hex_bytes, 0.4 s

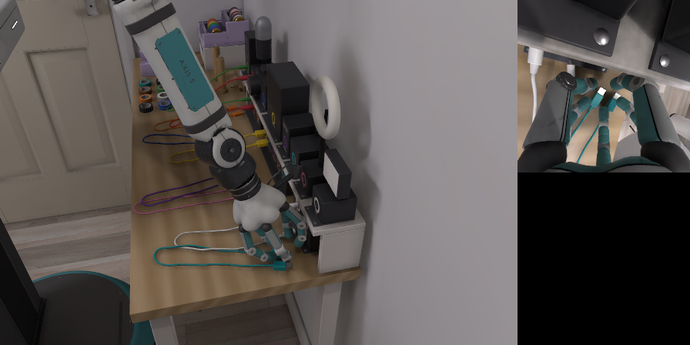R 33 647 622, 44 90 -6, -39 13 -91, 44, tips 0 -30 146, 28 -9 146, 18 24 146, -17 24 146, -28 -9 146. Base. Camera 682, -1 60 80, 100 2 0

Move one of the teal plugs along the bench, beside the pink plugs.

7F07F38B3800800800BB880080E8007F48027FF8008008008067F2801800800800800800800
